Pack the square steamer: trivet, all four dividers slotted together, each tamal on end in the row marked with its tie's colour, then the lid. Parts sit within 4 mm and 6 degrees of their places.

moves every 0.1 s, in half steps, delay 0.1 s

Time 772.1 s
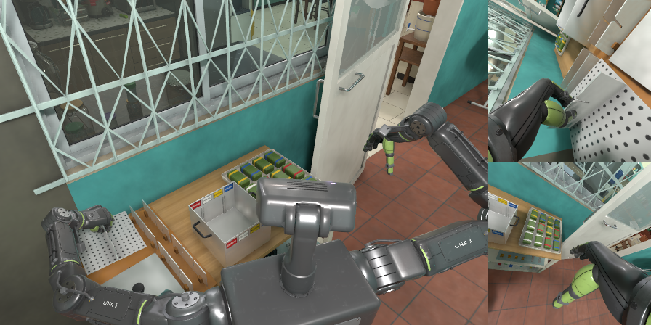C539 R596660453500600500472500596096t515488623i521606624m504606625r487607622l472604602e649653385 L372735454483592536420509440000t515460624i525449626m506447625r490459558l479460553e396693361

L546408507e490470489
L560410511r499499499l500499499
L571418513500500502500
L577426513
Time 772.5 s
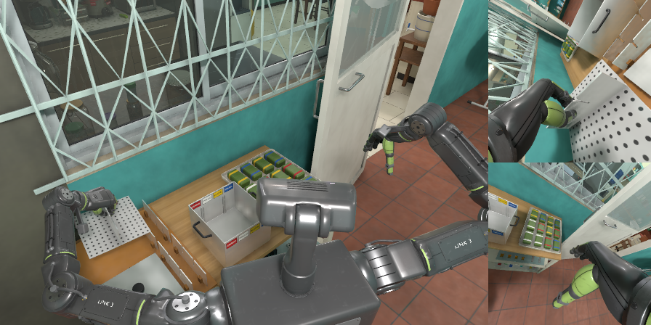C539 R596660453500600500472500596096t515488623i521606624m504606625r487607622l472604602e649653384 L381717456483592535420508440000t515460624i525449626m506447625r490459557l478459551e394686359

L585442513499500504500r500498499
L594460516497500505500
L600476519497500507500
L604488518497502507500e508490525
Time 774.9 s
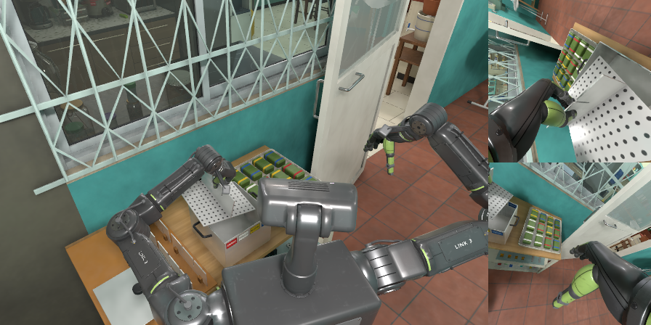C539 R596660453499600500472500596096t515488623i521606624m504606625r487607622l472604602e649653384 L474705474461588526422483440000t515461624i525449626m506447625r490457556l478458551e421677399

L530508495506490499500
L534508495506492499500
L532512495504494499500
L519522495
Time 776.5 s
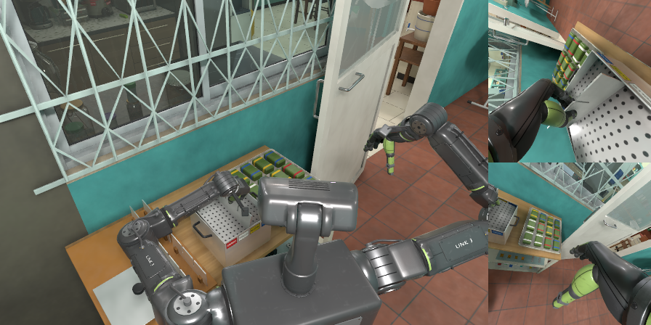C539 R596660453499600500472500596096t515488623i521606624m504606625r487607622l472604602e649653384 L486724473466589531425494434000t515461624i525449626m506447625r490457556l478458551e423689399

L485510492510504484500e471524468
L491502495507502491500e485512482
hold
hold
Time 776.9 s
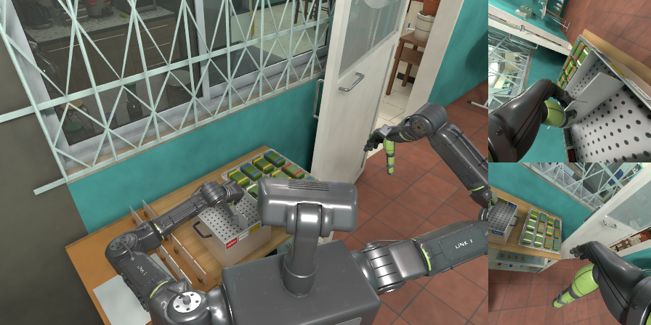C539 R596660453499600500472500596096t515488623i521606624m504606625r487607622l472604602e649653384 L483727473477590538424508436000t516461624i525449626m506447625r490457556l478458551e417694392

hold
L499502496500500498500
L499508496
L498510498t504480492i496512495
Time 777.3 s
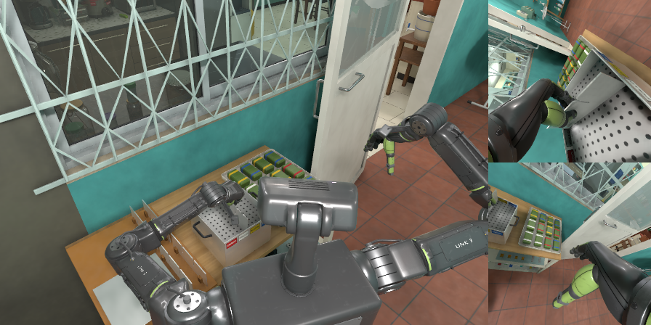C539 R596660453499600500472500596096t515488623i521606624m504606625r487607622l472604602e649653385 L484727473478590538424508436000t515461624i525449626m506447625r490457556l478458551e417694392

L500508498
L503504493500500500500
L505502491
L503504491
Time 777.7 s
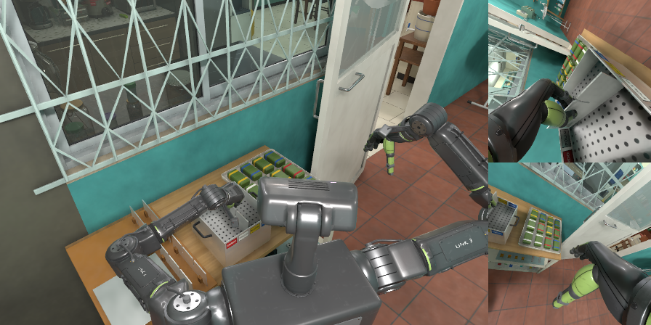C539 R596660453499600500472500596096t515488623i521606624m504606625r487607622l472604602e649653385 L484730472478590538424508436000t516461624i525449626m506447625r490457556l478458551e417696392

L501508494498500498500
L497512496
L498516498498500498500
L498522500495500497500
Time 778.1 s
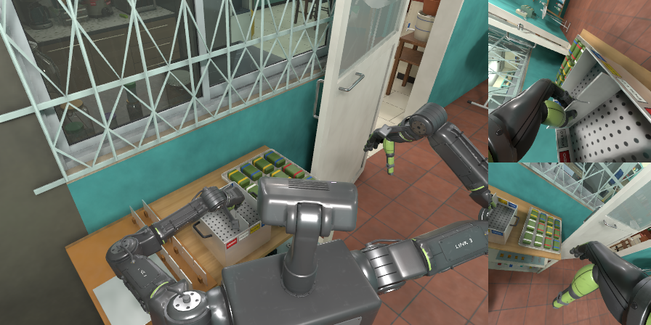C539 R596660453499600500472500596096t515488623i521606624m504606625r487607622l472604602e649653385 L484732472479590537424508436000t516461624i525449626m506447625r490457556l478458551e417697391

L496530501493500495500
L496542501
L496552499498500498500
L496548499
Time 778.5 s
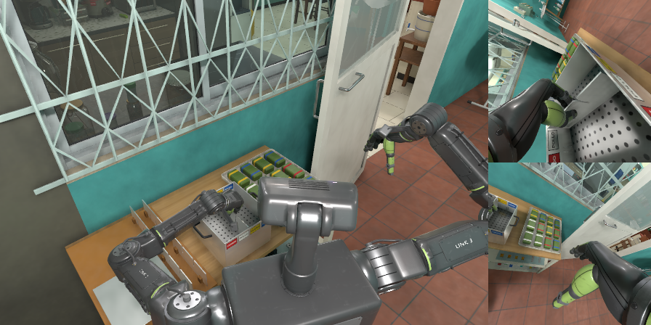C539 R596660453499600500472500596096t515488623i521606624m504606625r487607622l472604602e649653385 L484740473481592533424508435000t516461624i525449626m506447625r490457556l478458551e418700391

L498540498
L500526498
L498514498
L498504498
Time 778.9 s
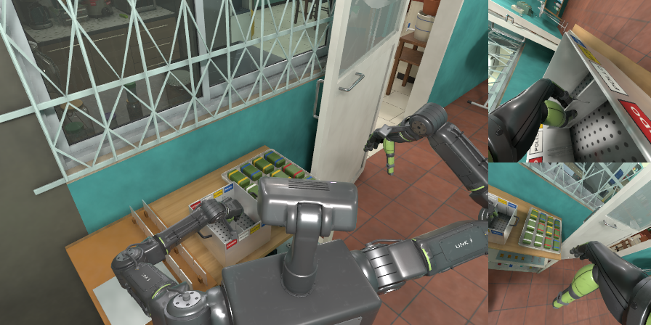C539 R596660453499600500472500596096t515488623i521606624m504606625r487607622l472604602e649653385 L483750473481593533424508435000t516461624i525449626m506447625r490457556l478458551e419705389

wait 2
L500502498t502484494i496510496m500506497
Lt501495498i498503499m500502499
L497500496t500501500i500499500m500499500
Lt500503500i501497500m500497500
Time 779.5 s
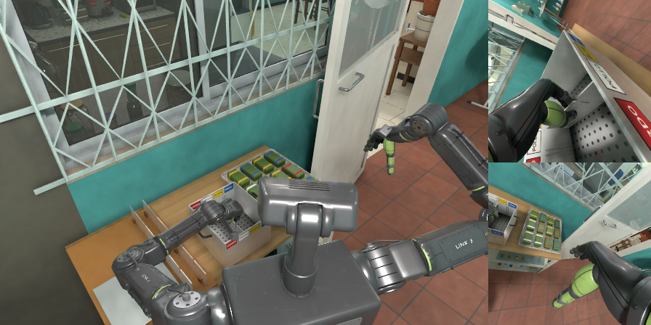C539 R596660453499600500472500596096t515488623i521606624m504606625r487607622l472604602e649653385 L483750473481592533424508435000t515462624i525449626m507447625r490457556l478458551e420705389

Lt501504500i501494500m500495500
Lt500506500i499491499m500494500r500502504l500502504
Lt500503500i499493500l500501503
Lt499501500i499496500r500502507l501502506
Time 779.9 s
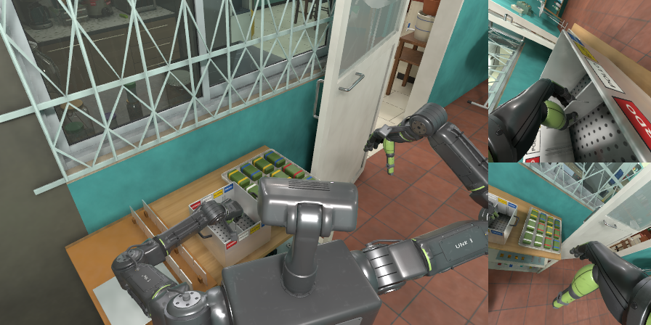C539 R596660453499600500472500596096t515488623i521606624m504606625r487607622l472604602e649653385 L483751473481592533424508435011t516467624i525441625m506441625r490458558l478460553e420706389

Lr500500504l501500503
L500492498i499500500r500500504l500500503
L500484498l500500502
L500468498r500500502
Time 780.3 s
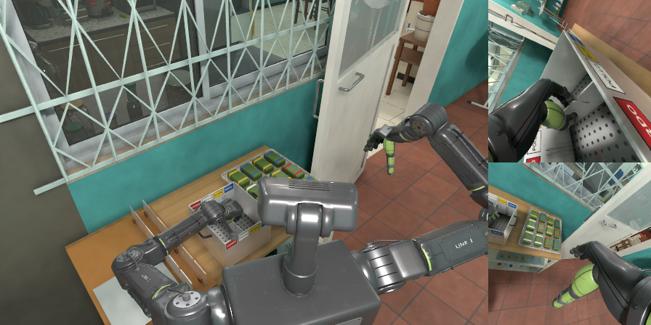C539 R596660453499600500472500596096t515488623i521606624m504606625r487607622l472604602e649653385 L483750473481592533424508435013t515467624i524439625m506440625r490459563l478460557e420705389

L498454498
L498438498500500498500r500501501l501500501e492464511
L497426496r500501501
L488424488498500498500
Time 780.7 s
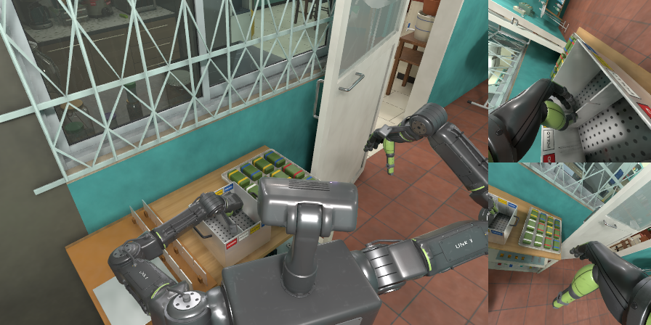C539 R596660453499600500472500596096t515488623i521606624m504606625r487607622l472604602e649653385 L483739473482593533424508435013t515467624i524439625m506440625r490459565l479460559e418701391

L474430478495502497500t500503500i500498500m500497500r500500501
L456448462493502495500
L442466448493502493500t500502500i500498500
L430482438491502491500
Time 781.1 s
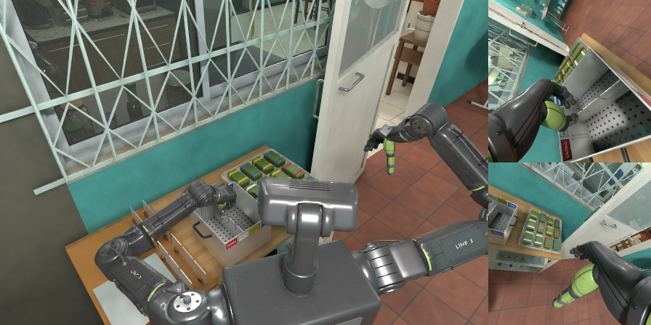C539 R596660453499600500472500596096t515488623i521606624m504606625r487607622l472604602e649653384 L477727467485594530424508436017t515470624i524438625m506437625r490460566l479460559e412693388

L423492433488502490500
L423496431486502490500
L423498431486502490500
L423500435489502492500
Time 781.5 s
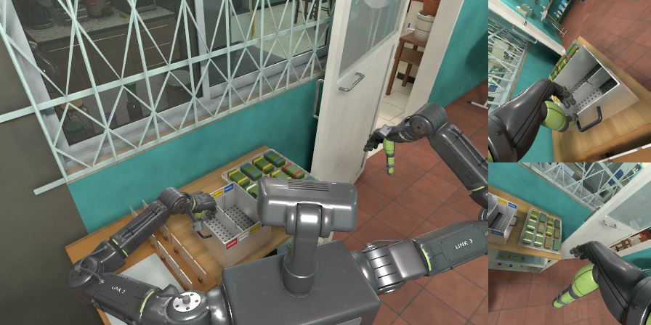C539 R596660453499600500472500596096t515488623i521606624m504606625r487607622l472604602e649653385 L461725452492597522423508436018t515470624i524437625m506437625r490460566l479460559e400691371

L426506437489502492500
L434520441489500492500
L442532448489500492500
L449548457489502492500
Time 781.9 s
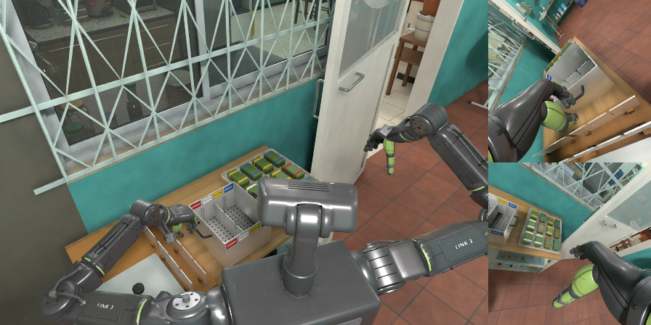C539 R596660452499600500472500596096t515488623i521606624m504606625r487607622l472604602e649653385 L446728438498599515423508436018t515470624i524437625m506437625r490460566l479460559e393689354

L456560464491502491500
L463560469491502493500e495498468
L469552472491502495500
L477536481495500497500
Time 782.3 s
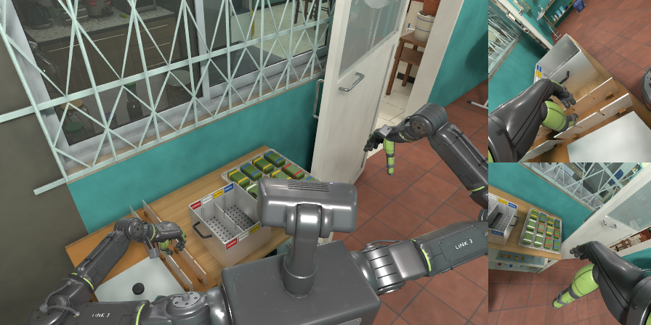C539 R596660452499600500472500596096t515488623i521606624m504606625r487607622l472604602e649653385 L439739431504600508423508437018t515470624i524437625m506437625r490460566l479460559e392689344

L486526488497500496500
L493512493498500498500
hold
L500498500
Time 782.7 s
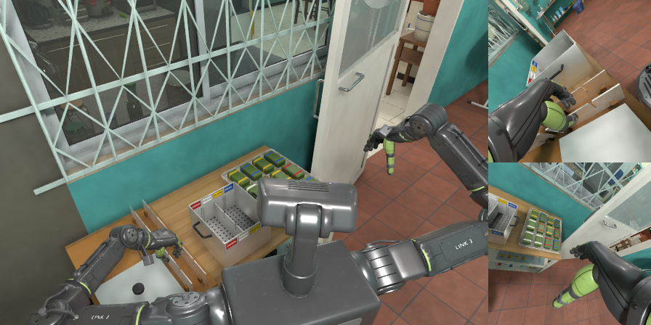C539 R596660452499600500472500596096t515488623i521606624m504606625r487607622l472604602e649653385 L435745428507600505423508437018t515470624i524437625m506437625r490460566l479460559e392689342

hold
hold
hold
L502504500
L504512499500502500500
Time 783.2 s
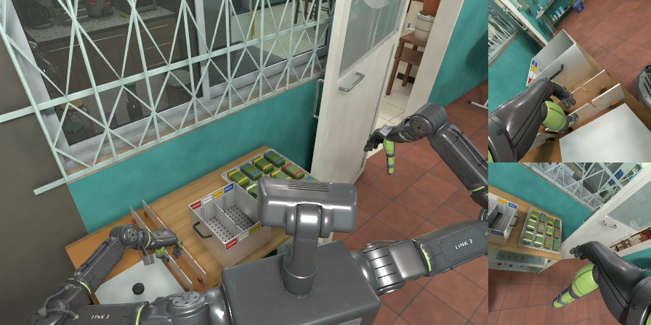C539 R596660452500600500472500596096t515488623i521606624m504606625r487607622l472604602e649653385 L435745428506600505423508437018t515470624i524437625m506437625r490460566l479460559e392689342

L504522497
L504528497
L502528500502500500500
L502526500
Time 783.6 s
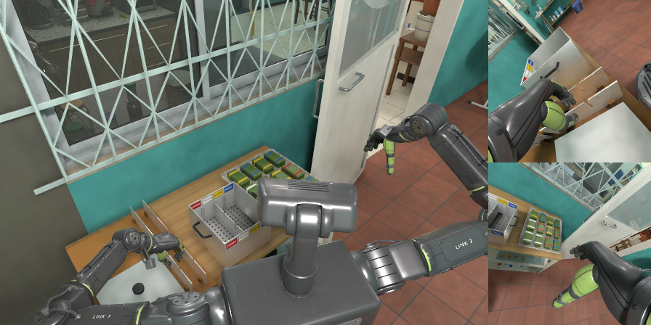C539 R596660453499600500472500596096t515488623i521606624m504606625r487607622l472604602e649653385 L436750428507600505422508438018t515470624i524437625m506437625r490460566l479460559e392691342

L500520498
L500512500
hold
hold
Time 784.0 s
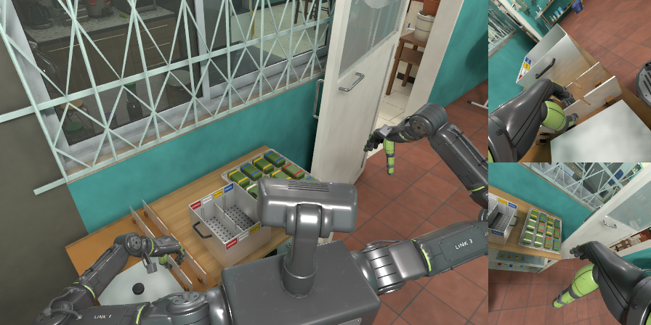C539 R596660452499600500472500596096t515488623i521606624m504606625r487607622l472604602e649653385 L437754428507600506422509438018t515470624i524437625m506437625r490460566l479460559e392693342

Lt500495500i500505500m500505500
hold
Lt500495500i500505500m500505500
Lt500496500i500506500m500505500
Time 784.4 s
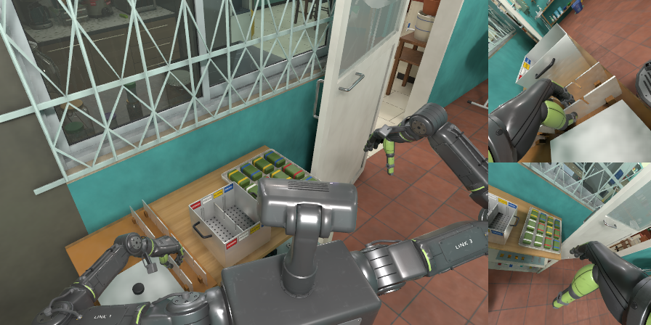C539 R596660452499600500472500596096t515488623i521606624m504606625r487607622l472604602e649653385 L437754428507600506422509438009t515466624i524441626m506441625r490460566l479460559e392693343

Lt500496500i500505500m500505500
Lt500496500i500506500m500505500
Lt500496500i500505500m500505500
Lt500498499i499502499m500501499
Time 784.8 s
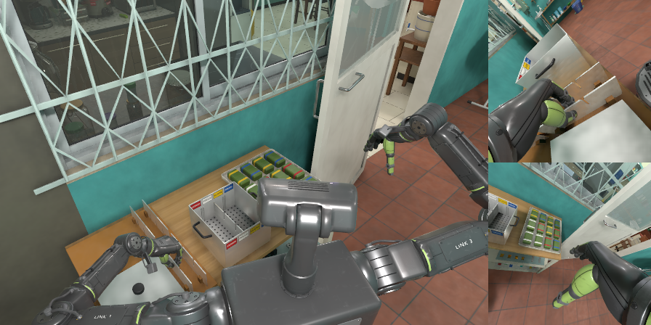C539 R596660452499600500472500596096t515488623i521606624m504606625r487607622l472604602e649653385 L437754428507600506422509438001t515462625i524446626m507446626r490460566l479460559e392693343

Lt501493497i499503498m499502498r500500498l500500499
Lt501489495i498505497m499503497r500500497l500500497
Lt502487495i499503497
Li499503498r500500497l501500498
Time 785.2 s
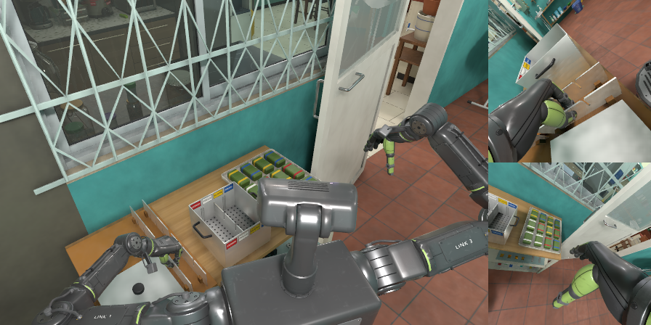C539 R596660453499600500472500596096t515488623i521606624m504606625r487607622l472604602e649653385 L437754428507600506422509438000t515462624i523449626m506448624r490460564l479460557e392693343

Lt502489496r500500497l501499498
Lt501490497l501499498
Li499506498m500504499r500500497l500500498
Ll500500498
L500492498r500499497l500500498
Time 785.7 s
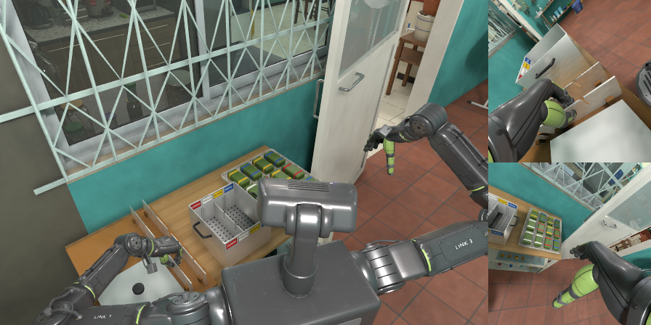C539 R596660453499600500472500596096t515488623i521606624m504606625r487607622l472604602e649653385 L436754428507600506422509438000t515461624i524447626m506447624r490460560l479460554e392693343

L500484498
L498468500i498506497r500499498l500499498
L500454500
L500436500
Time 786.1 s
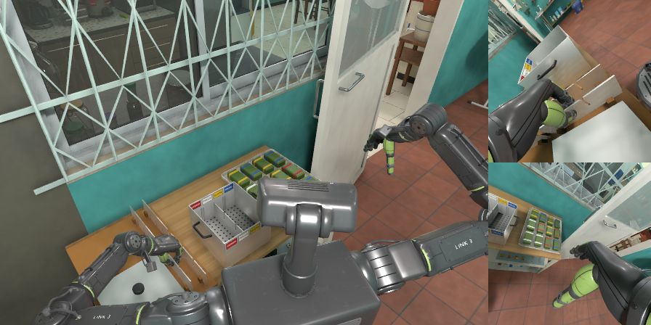C539 R596660453500600500472500596096t515488623i521606624m504606625r487607622l472604602e649653385 L436751428507600506422509438000t515461624i524447626m506447625r490459558l479459552e392692342

L502424502r499499499
L512416512
L523414521500498500500
L537418533
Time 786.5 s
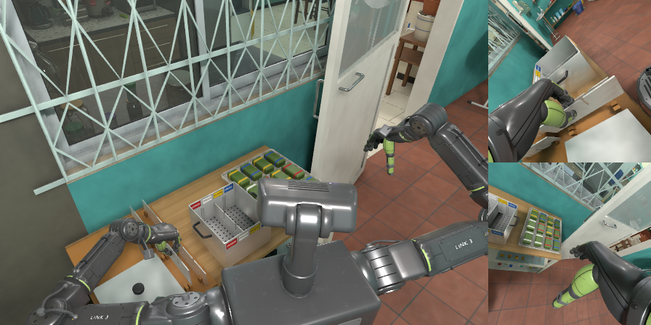C539 R596660452500600500472500596096t515488623i521606624m504606625r487607622l472604602e649653385 L437736429506600506422509438000t515461624i523448625m506447625r490458556l478459551e391688342

L549426543500496500500e507488560
L557436552498494498500
L561446557500494498500
L568464560500492500500
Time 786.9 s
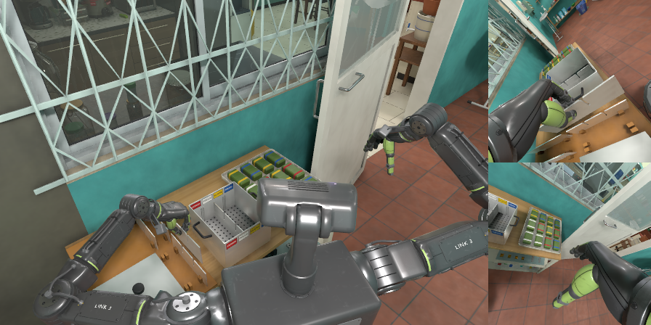C539 R596660453500600500472500596096t515488623i521606624m504606625r487607622l472604602e649653384 L447720438506600506424508435000t515461624i523448625m506447625r490458556l478459551e393686355

L570478562500490500500
L572488564502488500500
L575496565502486500500
L575500567502486500500i499505499r500499499
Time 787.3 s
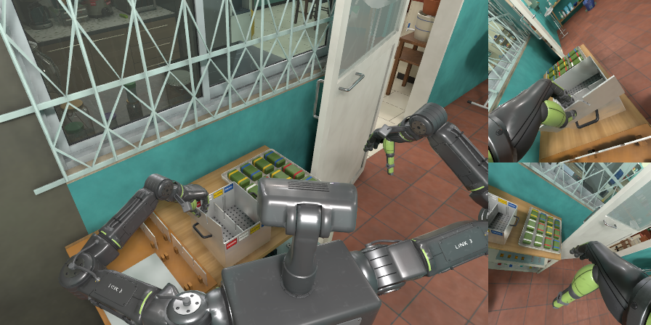C539 R596660453500600500472500596096t515488623i521606624m504606625r487607622l472604602e649653384 L462715452506600506429508430000t515461624i523448625m506447625r490458556l478459551e400686373

L575500567502486500500e556494576
L575498567500486500500e560488572
L575498565502486500500
L568500558502488502500
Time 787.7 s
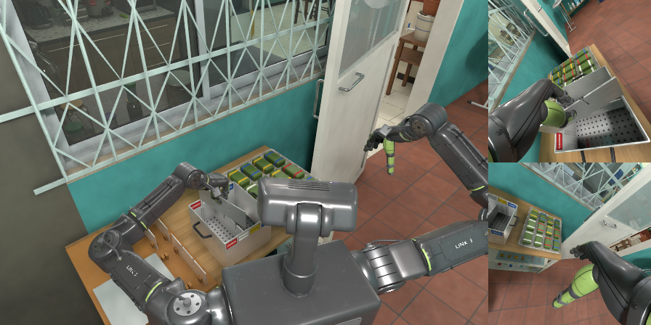C539 R596660453500600500472500596096t515488623i521606624m504606625r487607622l472604602e649653385 L479715467505600506437508423000t515461624i523447626m506447625r490457556l478459551e412685390

L558498550502490502500
L542496536502492500500
L526498522502494498500
L510498511
